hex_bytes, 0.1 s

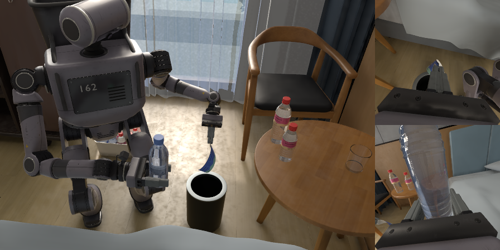R -54 775 754, 100 4 -8, -8 0 -100, 57. L 125 966 1165, -9 60 -79, -100 -3 10, 2. Camera 1533, 1 60 80, 100 -2 0

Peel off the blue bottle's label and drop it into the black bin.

80080080080080080075C71D7FB83883F7BE7DDFFF
